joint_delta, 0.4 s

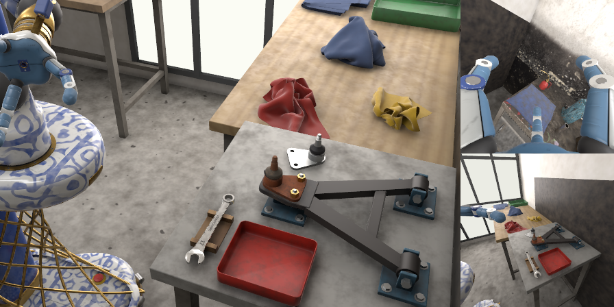R joints 24 -27 9 144 -105 49 -147, 358 -258 444, 45 -89 -7, -89 -45 0, 136, tips 0 -76 147, 66 38 147, -66 38 147. Torso joints 519. Base. Camera 823 -692 801, -26 74 -62, 94 33 0

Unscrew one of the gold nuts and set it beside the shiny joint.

R500496499493508496486470t500512500i484491500m516491500
